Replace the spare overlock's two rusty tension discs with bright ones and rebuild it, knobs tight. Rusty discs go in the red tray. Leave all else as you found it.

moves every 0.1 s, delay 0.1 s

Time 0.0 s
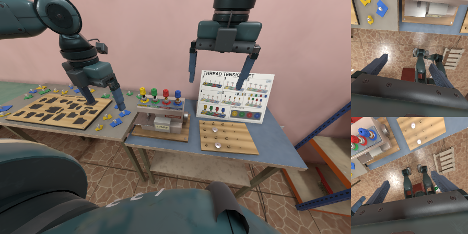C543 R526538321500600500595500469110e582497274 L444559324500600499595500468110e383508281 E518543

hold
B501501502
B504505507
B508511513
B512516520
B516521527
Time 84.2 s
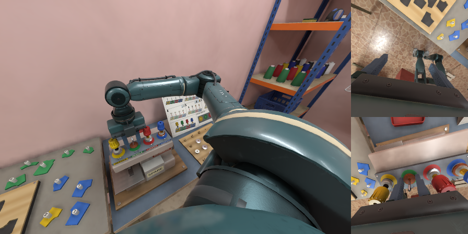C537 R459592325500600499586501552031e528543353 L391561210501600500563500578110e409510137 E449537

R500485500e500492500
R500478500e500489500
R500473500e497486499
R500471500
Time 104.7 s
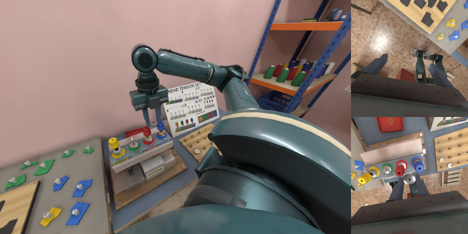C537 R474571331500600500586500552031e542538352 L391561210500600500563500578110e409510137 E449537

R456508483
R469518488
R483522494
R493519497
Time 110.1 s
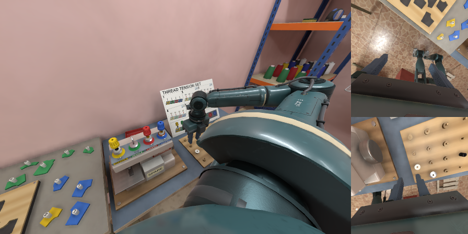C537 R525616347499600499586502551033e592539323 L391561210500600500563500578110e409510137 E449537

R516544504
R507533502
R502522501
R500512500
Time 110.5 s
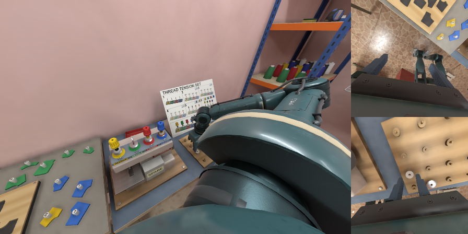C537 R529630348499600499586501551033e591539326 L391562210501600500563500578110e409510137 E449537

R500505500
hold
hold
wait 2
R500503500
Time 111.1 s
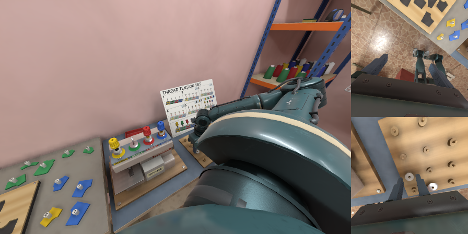C537 R529632348499600499586501551033e590539326 L391562210501600500563500578110e409510137 E449537

R500506501
R500508501
R500507500
R500505500
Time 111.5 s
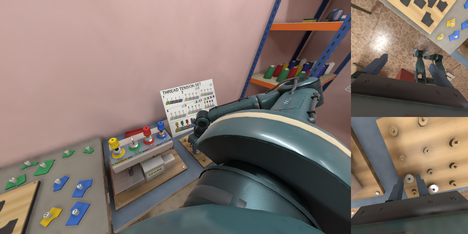C537 R529634348499600499586501551033e589540327 L391562210501600500563500578110e409510137 E449537

R500502500
hold
hold
R500500500500500500485
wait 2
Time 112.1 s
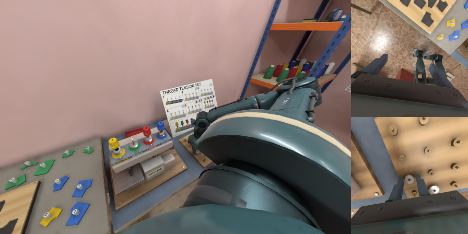C537 R529635348499600499586501551028e589540328 L391562210501600500563500578110e409510137 E449537

hold
hold
R500500500500500500494
R500497500
R500491500
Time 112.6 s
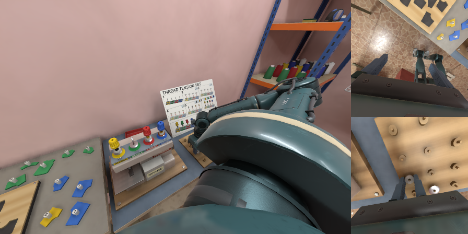C537 R529635348499600499586501551023e589540328 L391562210501600500563500578110e409510137 E449537

R500481500
R500470499
R495459498e510500487
R486452495
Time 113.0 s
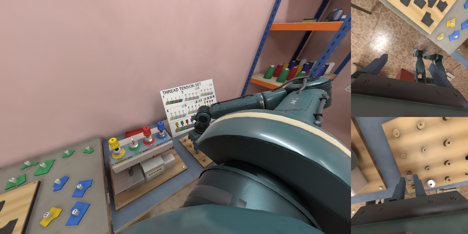C537 R528622348499600499586501551023e593538323 L391561210501600500563500578110e409510137 E449537

R474450492
R464451489
R458452487
R456453486
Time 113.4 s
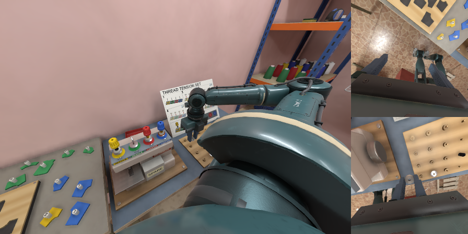C537 R517604344499600500586501551023e591540325 L391561210501600500563500578110e409510137 E449537

R455453485
R455453485
R454455485
R452458485e441494531
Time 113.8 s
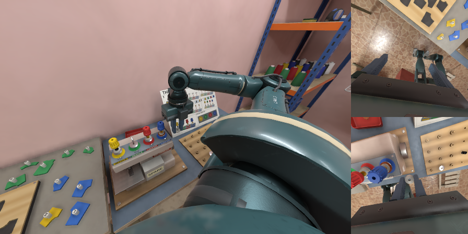C537 R497582338500600500586501552023e570542343 L391561210500600500563500578110e409510137 E449537

R448466483e435489527
R443476481
R442487480
R444496481
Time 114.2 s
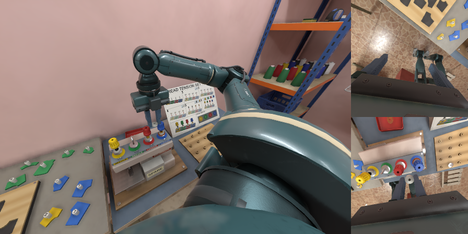C537 R477571331500600499586500552023e549539351 L391562210500600500563500578110e409510137 E449537

R454507485
R467517489
R481521494
R492519498
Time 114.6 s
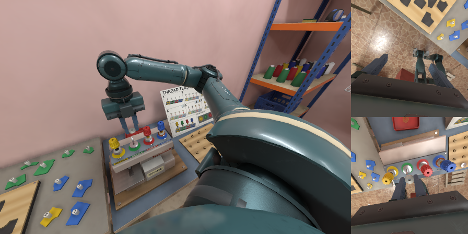C537 R459576325500600499586500552023e526539353 L391561210500600500563500578110e409510137 E449537

R498512500
hold
hold
hold
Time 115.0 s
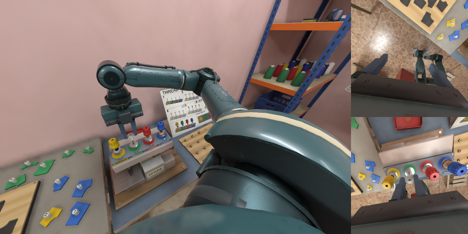C537 R459579325500600499586501552023e526541353 L391561210501600500563500578110e409510137 E449537

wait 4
R500502500500500499500
R500504500
R500506500499500499500
R500507500
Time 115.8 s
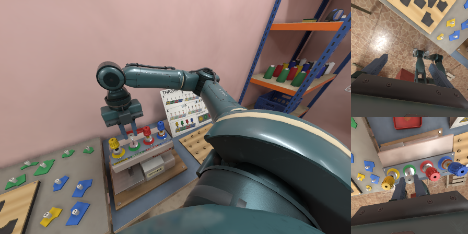C537 R459580325501600499586500552023e526541353 L391561210501600500563500578110e409510137 E449537

R500511500500500500500
R500516500
R500518499500500501500
R501517500
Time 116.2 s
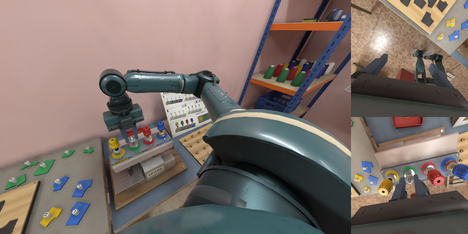C537 R459586325500600499586500552023e527544353 L391561210501600500563500578110e409510137 E449537

R500512500
R500508500
hold
hold
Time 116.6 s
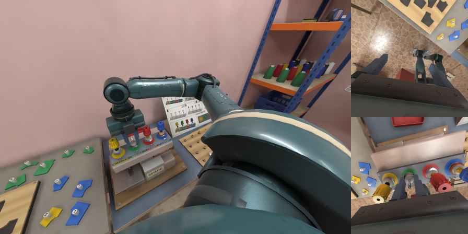C537 R459590325500600499586501552023e528546353 L391561210501600500563500578110e409510137 E449537

R500500500
hold
R500500500500500500510
hold
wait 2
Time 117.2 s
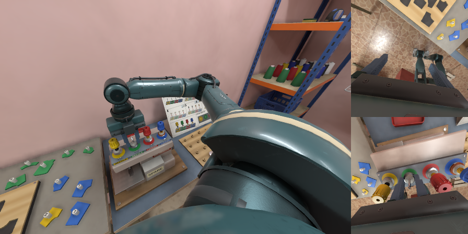C537 R459590325500600499586501552033e528546353 L391561210501600500563500578110e409510137 E449537

R500499500
R500494500e499493500
R500488500
R500480500
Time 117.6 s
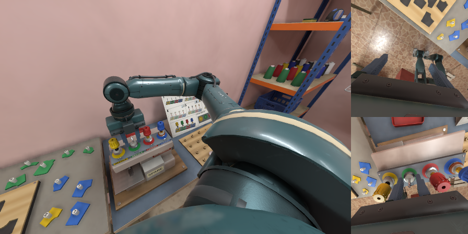C537 R459588325500600499586501552033e527544353 L391561210501600500563500578110e409510137 E449537

R499473500
R500468500
R502467501
R511474505
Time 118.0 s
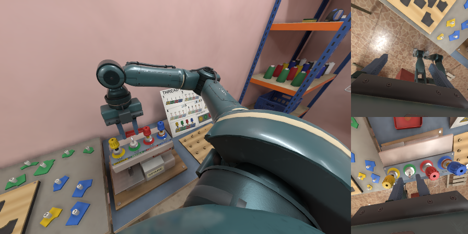C537 R459577325500600499586501552033e526540353 L391562210501600500563500578110e409510137 E449537

R521483510501500500492
R535492516
R546497521
R554501525
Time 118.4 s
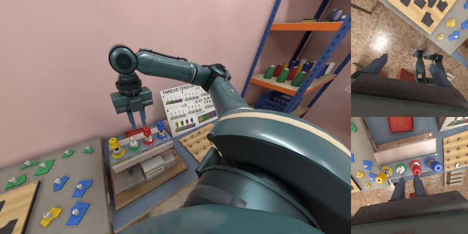C537 R470571330500600500586500552025e535538353 L391562210501600500563500578110e409510137 E449537

R558502526
R559506526
R559511526500500500500
R558518526
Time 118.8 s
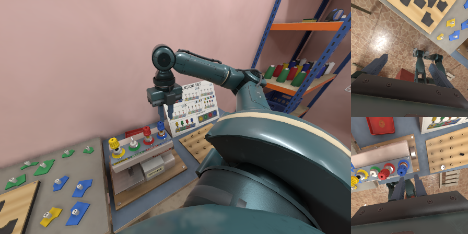C537 R497573342499600500586501552025e569541344 L391561210501600500563500578110e409510137 E449537

R556523525
R554528524e547501462
R552532523e540501461
R550534523e532500464
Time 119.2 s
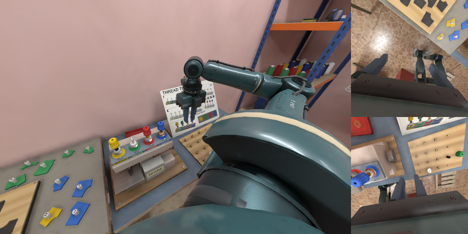C537 R520585352499600499586502552025e589541327 L391561210501600500563500578110e409510137 E449537

R550536522e524498468
R549536522e520496471
R550536522e515497476
R550536522e511498481
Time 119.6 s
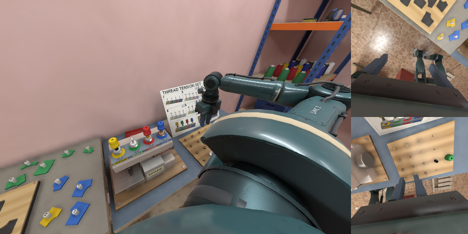C537 R541600362499600499586502551025e598540314 L391561210501600500563500578110e409510137 E449537

R549536521e507499487
R546539520e504502493
R541541518
R529540513
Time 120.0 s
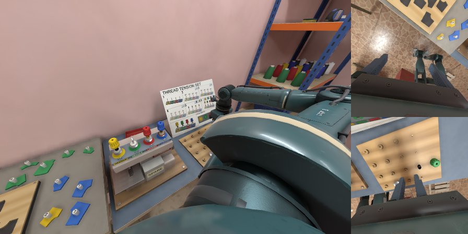C537 R560617370498600499586502551025e600541311 L391562210500600500563500578110e409510137 E449537

R517537507
R506528504
R501518501500500500500
R499508500
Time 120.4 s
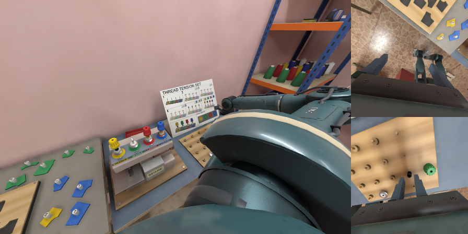C537 R565629372498600499586502551025e599541314 L391562210501600500563500578110e409510137 E449537

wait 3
R500500500
hold
hold
R500503500
R500506500
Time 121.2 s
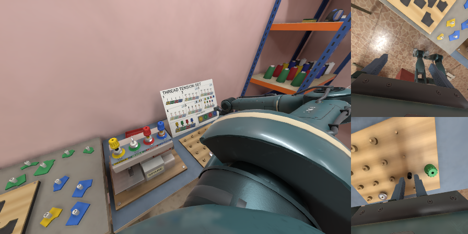C537 R565630372498600499586502551025e598541315 L391562210501600500563500578110e409510137 E449537

R500510500
R500513500
R500512500
R500508500
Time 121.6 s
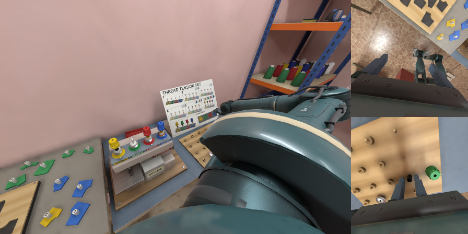C537 R565635372498600499586502551025e597542317 L391562210501600500563500578110e409510137 E449537

R500504500
hold
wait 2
R500500500500500500484
hold
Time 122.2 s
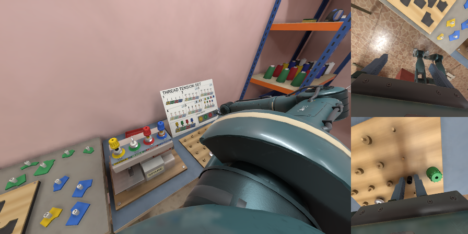C537 R565636372498600499586502551025e597542317 L391562210501600500563500578110e409510137 E449537

hold
hold
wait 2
R500497500
R500492500e504503495
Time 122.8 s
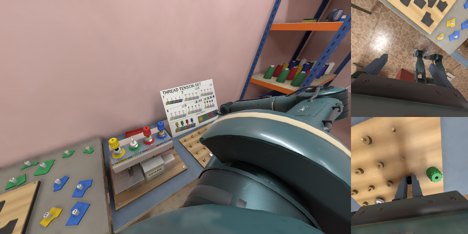C537 R565636372498600499586502551013e597542317 L391562210501600500563500578110e409510137 E449537

R500483500
R499473500
R498466498
R493460497
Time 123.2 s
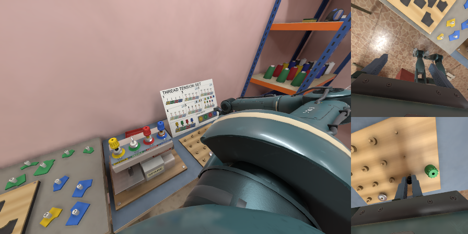C537 R564629372498600500586502551013e599542314 L391561210501600500563500578110e409510137 E449537

R482459493
R468461486
R458464481e499501502
R452465479e495503509
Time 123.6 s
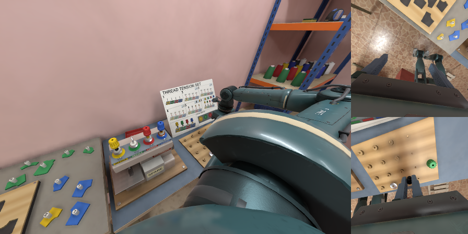C537 R555610368499600500586501551013e600540311 L391561210500600500563500578110e409510137 E449537

R450465479e492504515
R450465478
R450464478
R450464478
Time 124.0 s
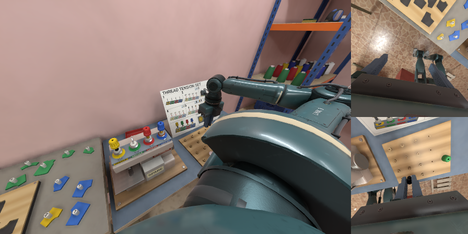C537 R534596359499600500586501552013e596541319 L391562210500600500563500578110e409510137 E449537

R450465478
R450466478
R448468477
R446473476
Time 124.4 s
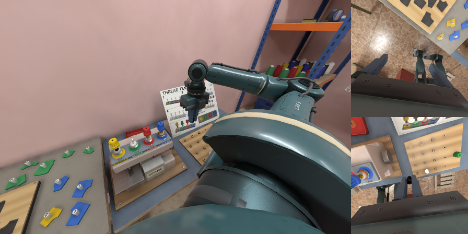C537 R513580349499600500586501552013e582541334 L391562210500600500563500578110e409511137 E449537

R444479475
R442484474
R441490474
R441495473e435494521
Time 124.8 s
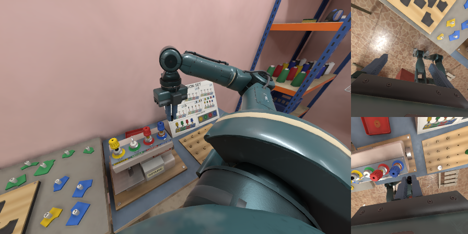C537 R490572339500600500586501552013e557541349 L391562210500600500563500578110e409510137 E449537

R443499474e436493514
R446500475500500500500e439493508
R454505479
R466513485
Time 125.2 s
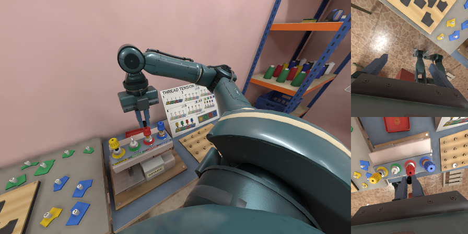C537 R466571328500600499586500552013e531538353 L391562210500600500563500578110e409510137 E449537

R481517492
R492517497
R498511499
R500505500
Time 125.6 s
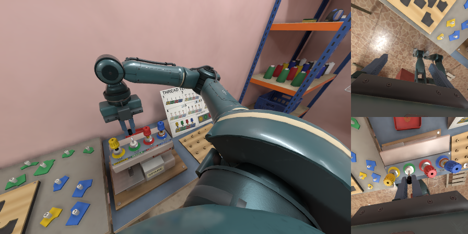C537 R459577325500600499586500552013e526540353 L391561210500600500563500578110e409510137 E449537

R500501500
hold
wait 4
R500501500
R500503500500500499500
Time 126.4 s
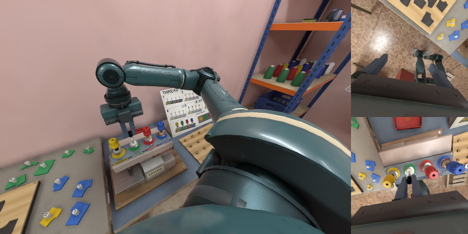C537 R459578325500600499586501552013e526540353 L391562210501600500563500578110e409510137 E449537

R500505500
R500508500
R500514500
R501519500500500501500
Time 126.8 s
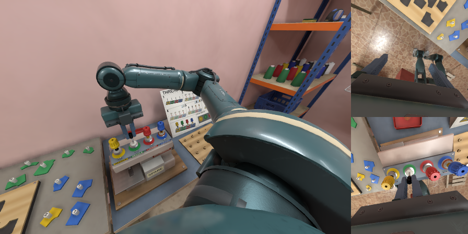C537 R459582325501600499586500552013e526542353 L391562210501600500563500578110e409510137 E449537

R500518500
R500514500
R500507500
R500502500
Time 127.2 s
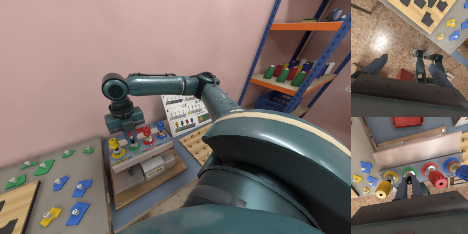C537 R459588325500600499586501552013e527545353 L391562210501600500563500578110e409510137 E449537

hold
hold
R500500500500500500512
hold
hold
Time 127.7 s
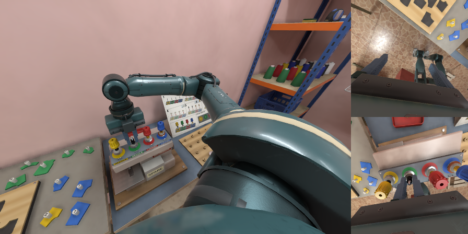C537 R459588325500600499586501552025e527545353 L391562210501600500563500578110e409510137 E449537

hold
R500497500
R500492500
R500484500
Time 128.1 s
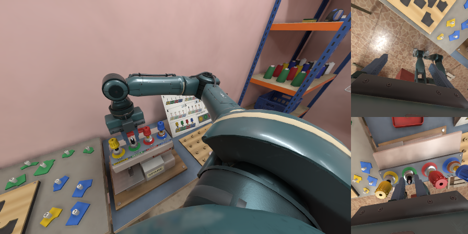C537 R459586325500600499586501552025e527544353 L391562210501600500563500578110e409510137 E449537

R500477500
R501472501
R503469501
R510474505500499500516
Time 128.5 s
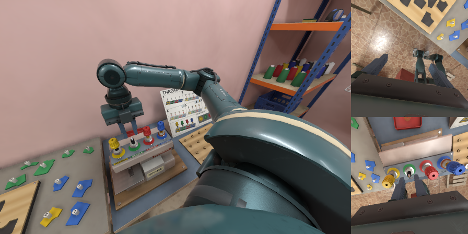C537 R460575325500600499586501552025e526540353 L391562210501600500563500578110e409510137 E449537

R521484510500497500500
R534494517500496500500
R545498522500494500500
R552500525500493500500
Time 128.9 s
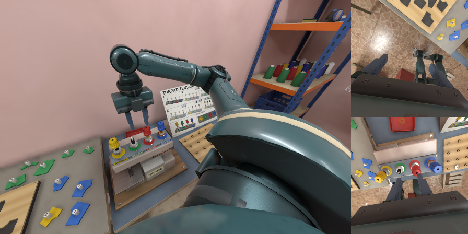C537 R473571332499600499582501557041e541539352 L391562210501600500563500578110e409510137 E449537

R555500526500493500500
R557502527500493499500
R557505527500493499500
R557510526500493499500
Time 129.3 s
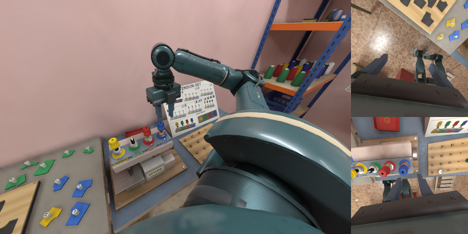C537 R496572343499600499576501565041e567541344 L391562210501600500563500578110e409510137 E449537

R555515526500493500500
R554520526500493500500e547500464
R552524525501493499500e540501464
R551528524501493499500e533501465
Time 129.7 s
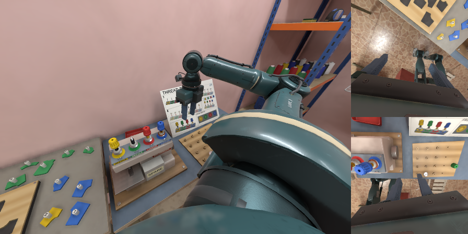C537 R519580353499600499569501572041e588541329 L391561210501600500563500578110e409510137 E449537

R550530523500493500500e527499467
R550532523500494500500e522498470
R549532523501494500500e517497474
R549532523501493499500e514499478
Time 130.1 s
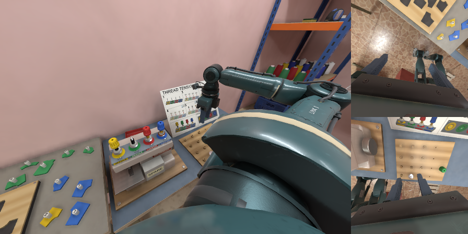C537 R540593363499600499562501578041e598540316 L391561210501600500563500578110e409510137 E449537

R549531523500493499500e509501485
R549531523500494500500
R548532523501494500500
R548533522501494500500
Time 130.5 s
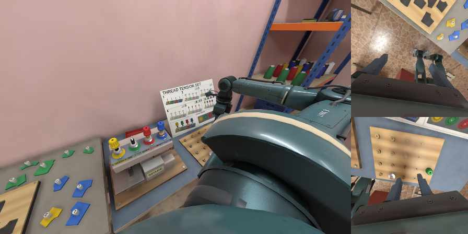C537 R561607373499600499555501584041e600541311 L391562210500600500563500578110e409510137 E449537

R545533521500494500500
R536534517500495499500e497507507
R523535511501496499500
R511530506501498500500
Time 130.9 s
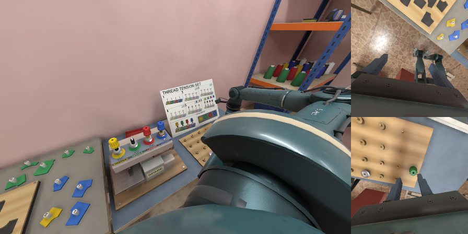C537 R575620379499600499549501587041e599541312 L391561210501600500563500578110e409510137 E449537

R504521502
R500511501
hold
R499501500
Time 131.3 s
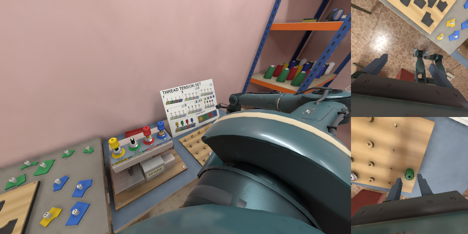C537 R577628380499600500548501587041e598543315 L391561210501600500563500578110e409510137 E449537

hold
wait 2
R500504500
R500509500
R500516500
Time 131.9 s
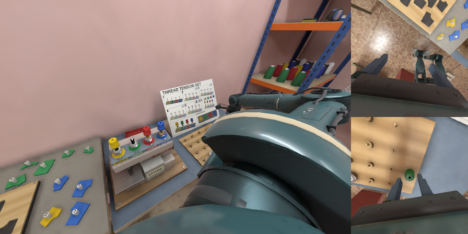C537 R577629380499600500549501587041e598543316 L391561210501600500563500578110e409510137 E449537

R500520500
R501517500
R500512500
R500506500
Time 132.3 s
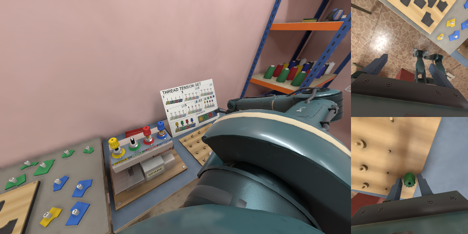C537 R577636380499600500549501587041e596544319 L391561210501600500563500578110e409510137 E449537

R500502500
hold
hold
R500500500500500500460
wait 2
